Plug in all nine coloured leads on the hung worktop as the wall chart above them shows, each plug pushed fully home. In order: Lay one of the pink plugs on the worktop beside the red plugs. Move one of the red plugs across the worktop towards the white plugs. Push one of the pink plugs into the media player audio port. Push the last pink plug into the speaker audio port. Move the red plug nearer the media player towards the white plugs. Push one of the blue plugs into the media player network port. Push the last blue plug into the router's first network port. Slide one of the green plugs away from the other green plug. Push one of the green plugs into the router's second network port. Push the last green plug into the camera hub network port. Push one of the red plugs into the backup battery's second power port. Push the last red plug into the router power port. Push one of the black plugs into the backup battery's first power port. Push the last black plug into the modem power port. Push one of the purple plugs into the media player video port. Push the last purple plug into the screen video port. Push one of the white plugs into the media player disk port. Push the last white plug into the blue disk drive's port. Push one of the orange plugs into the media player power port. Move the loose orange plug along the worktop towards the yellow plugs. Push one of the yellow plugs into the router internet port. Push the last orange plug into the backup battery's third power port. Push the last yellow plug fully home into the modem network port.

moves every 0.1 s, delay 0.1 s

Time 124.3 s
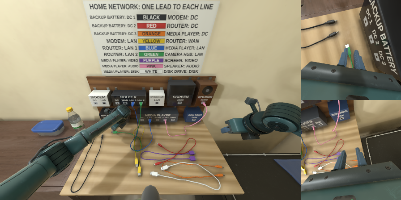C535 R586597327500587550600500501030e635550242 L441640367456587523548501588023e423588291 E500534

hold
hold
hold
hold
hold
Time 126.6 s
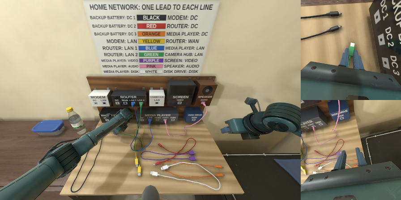C535 R586597327500587550600500501030e635550243 L441648365453586518536500593014e428591292 E500534

hold
L500497501
L500491499
L502482490500501500500e486498497
L506478477500503500500e479501492
L509478464500505500500e475506486
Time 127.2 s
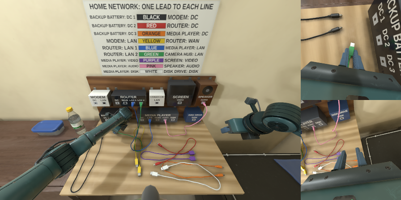C535 R586597327500587550600500501030e635550242 L441644363454587519537500593014e426590291 E500534

L513478457499506500500
L520476459499509501500
L528473466499513501500
L534472479499516500500
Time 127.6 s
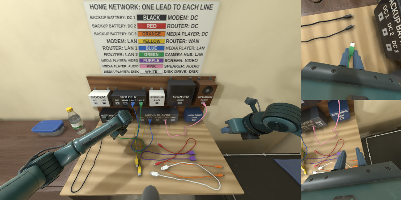C535 R586597327500587550600500501030e635550242 L448634348456587524546499589014e416593285 E500534

L538471490499517500500
L540471497499518500500
L541472500500519500500e517488517
L541474503500519500500e517486517
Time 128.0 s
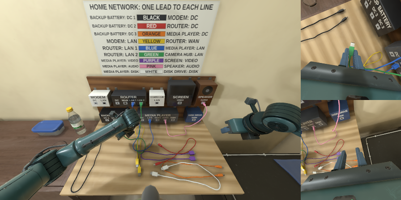C535 R586597327500587550600500501030e635550242 L463622342463587533566500575014e420592287 E500534

L540475506500519500500
L540476508499519500500
L540477510499519499500
L541478512500519499500
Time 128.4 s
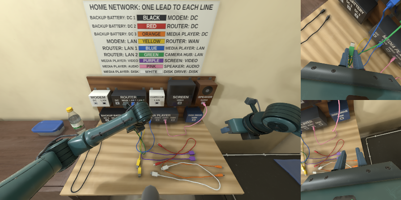C535 R586597327500587550600500501030e635550242 L480611344473587542584501554014e429586295 E500534

L541479515500519499500
L540482519500518500500
L539484524500518499500e523479512
L537491531500517499500e522480510
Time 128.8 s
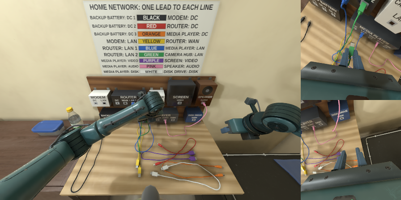C535 R586597327500587550600500501030e635550242 L497602351485587547596501529014e439579300 E500534

L532497537500516499500e523482508
L522501537501512499500e518486505
L511499533501508499500
L504499524501505499500
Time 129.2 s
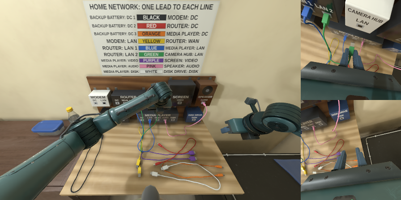C535 R586597327500587550600500501030e635550242 L510600365496587549600500507014e448571304 E500534

L500498516500503500500
L500499508
hold
hold
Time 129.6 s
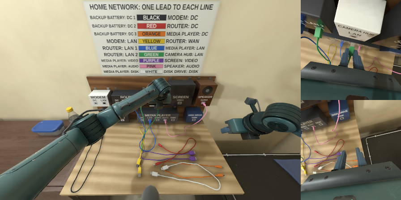C535 R586597327500587550600500501030e635550242 L511600372499587549600501502014e451568305 E500534

hold
hold
hold
hold
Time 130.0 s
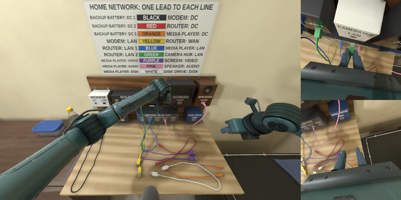C535 R586597327500587550600500501030e635550242 L511600373499587549600500502014e451568305 E500534

L499500501
L499500503
L499500505
L500500506
L499500506
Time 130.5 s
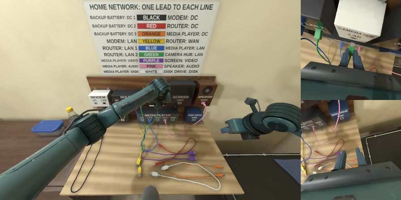C535 R586597327500587550600500501030e635550242 L511600374499587549600500502014e452568305 E500534

L499500505
L500500505
L500500505
L500500505
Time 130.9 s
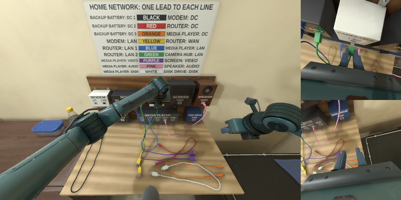C535 R586597327500587550600500501030e635550242 L511600376499587549600501502014e453567305 E500534

L500500506
L500500506
L500500507
L500500508501500499500
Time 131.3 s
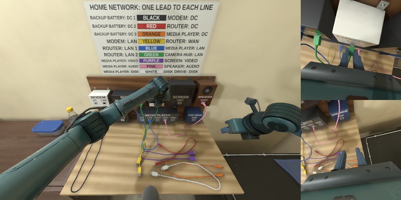C535 R586597327500587550600500501030e635550243 L511600378498587549600501502014e454566305 E500534

L500501508
L499501508
L499501510
L499501512
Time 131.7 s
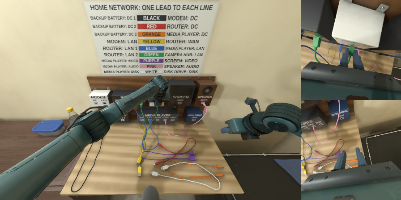C535 R586597327500587550600500501030e635550243 L511600380499588548600500502014e455565306 E500534

L500501510501500500500
L499501512
L499501514
L500502503501500500500
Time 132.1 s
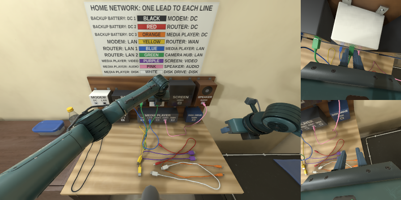C535 R586597327500587550600500501030e635550243 L511600381499588547600500502014e457564306 E500534

hold
hold
hold
hold
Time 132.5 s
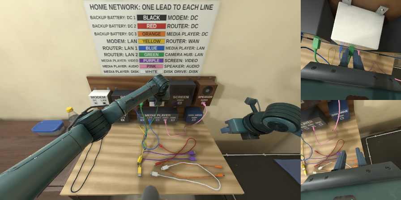C535 R586597327500587550600500501030e635550243 L511600380499588547600501502014e456564305 E500534

hold
L500501501500500500500
hold
hold
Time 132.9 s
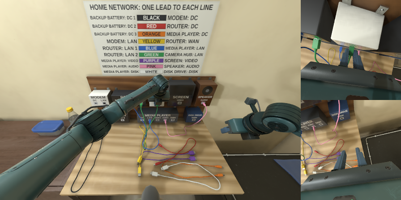C535 R586597327500587550600500501030e635550243 L511600380498588547600501502014e456564305 E500534

hold
L500500500
hold
hold
hold
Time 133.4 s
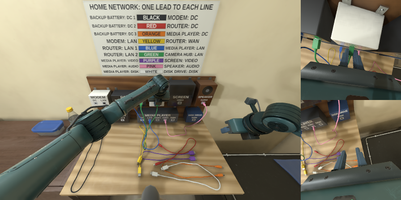C535 R586597327500587550600500501030e635550242 L511600380499588548600501502014e456564305 E500534

L500500500500500500512
hold
hold
hold
hold
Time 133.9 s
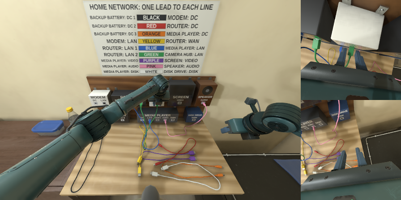C535 R586597327500587550600500501030e635550242 L511600380499588548600501501026e456564305 E500534

L500498498
L500494495502500499500
L500491484
L499489471501499500500
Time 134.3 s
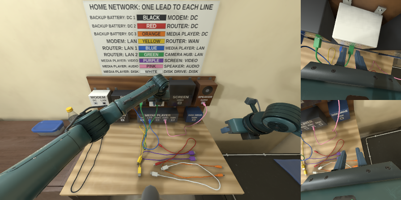C535 R586597327500587550600500501030e635550242 L511598378499587549600500502026e455565305 E500534

L499494462500494501500
L499503458500488500506
L500510461500483500500
L499513466499481500500
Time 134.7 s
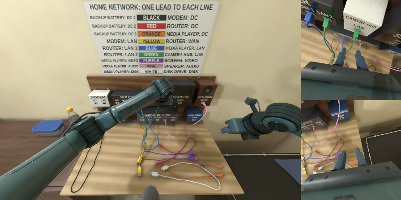C535 R586597327500587550600500501030e635550242 L511597363494587549599499513032e450570304 E500534

L500514470499481501500
L500515472500481501500
L499515474500481501500e511511493
L499516475500481500500e511511493
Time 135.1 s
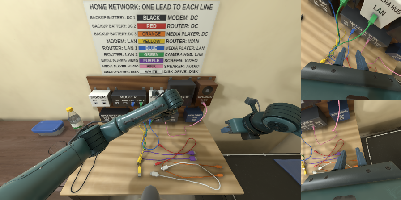C535 R586597327500587550600500501030e635550242 L511603350480587546592500540032e453577301 E500534

L500516477500481500500e507500499
L500517478500481500500e503488506
L499516479500481501500e502482508
L499517479499481500500e504485506
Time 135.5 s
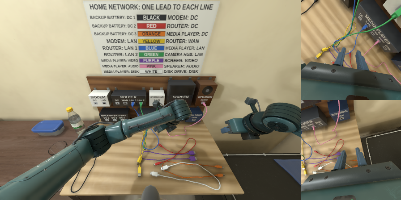C535 R586597327500587550600500501030e635550242 L510610340468587539577500563032e456577300 E500534

L499517480500481500500e506488504
L499517481500481500500e507494501
L500518482500481500500e509498499
L501519483500481500500e510501497
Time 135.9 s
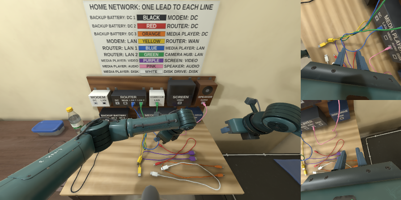C535 R586597327500587550600500501030e635550242 L510617332459587529557500582032e458572302 E500534

L501519485500481500500e510503496
L501520485500481500500e510506495
L500522485499481500500e509511493
L501524485499482500500e508515490
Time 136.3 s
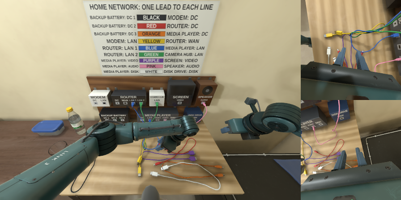C535 R586597327500587550600500501030e635550242 L510626325452586516531500595032e463573301 E500534

L501527484500483500500e507516489
L501529483501484500500
L501524486500488500500
L501517490500492500500
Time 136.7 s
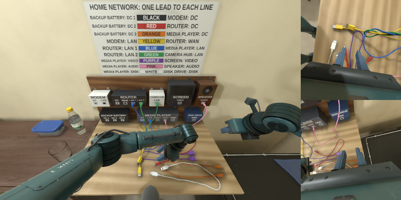C535 R586597327500587550600500501030e635550242 L511637318450586504507500600032e466580296 E500534

L500509495
hold
hold
hold
hold
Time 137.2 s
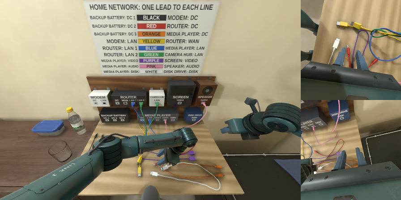C535 R586598327500587550600500501030e635550242 L511641317450586502503500600032e467583294 E500534

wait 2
L499502499500495500493
L498504497500491500500
L497509496500491500500
L498513497500492500500
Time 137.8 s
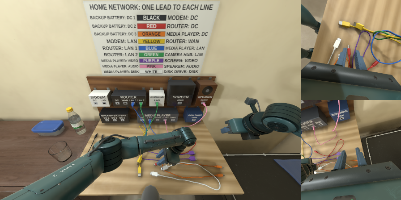C535 R586598327500587550600500501030e635550242 L510642316450586497495500600025e467584294 E500534

L499512496
L501509494
L501505494500500499500
L501504494
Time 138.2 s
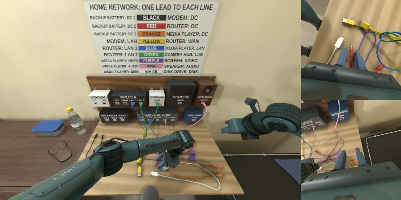C535 R586598327500587550600500501030e635550242 L510646314450586495489500599025e468586292 E500534

L500505496
L500506499
hold
L500502500
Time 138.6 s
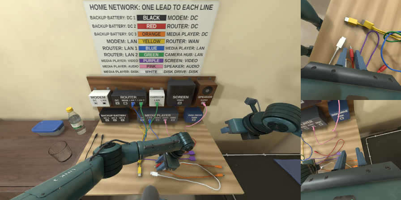C535 R586597327500587550600500501030e635550243 L510648313450587495489500599025e467588291 E500534

L500502500500500500475
hold
hold
hold
hold
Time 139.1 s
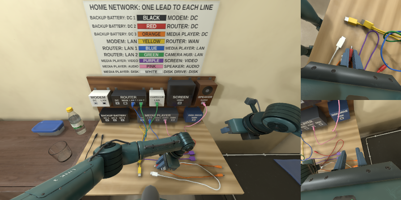C535 R586598327500587550600500501030e635550242 L510648313450587495489500599011e467587291 E500534

hold
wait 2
L498501494
L496498489
L491487491500504500500e484498507
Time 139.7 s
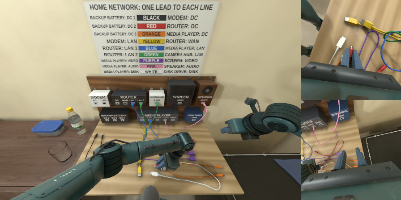C535 R586598327500587550600500501030e635550242 L510648312450587495489500599010e467588291 E500534

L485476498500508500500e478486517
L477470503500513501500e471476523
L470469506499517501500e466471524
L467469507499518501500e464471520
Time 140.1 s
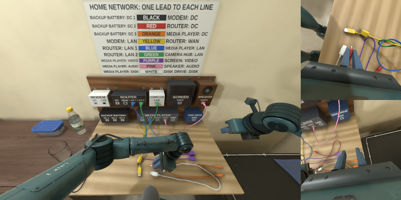C535 R586597327500587550600500501030e635550242 L504640310450587501500499600010e458583297 E500534

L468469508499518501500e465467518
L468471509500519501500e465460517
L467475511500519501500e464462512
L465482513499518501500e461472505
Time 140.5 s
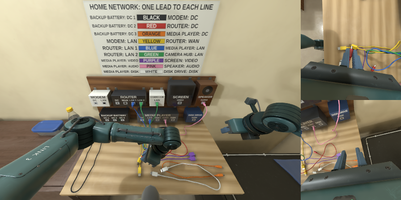C535 R586597327500587550600500501030e635550242 L491627313452586515528499596010e442569305 E500534

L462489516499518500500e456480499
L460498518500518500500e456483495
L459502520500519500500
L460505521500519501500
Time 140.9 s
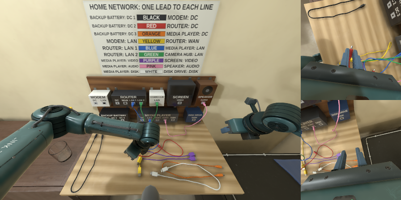C535 R586597327500587550600500501030e635550242 L475622320457586527553500585012e424559305 E500534

L459505521500518500500
L459505521500518500500
L460505521500519500500e458486477
L465506524500519500500e463487477
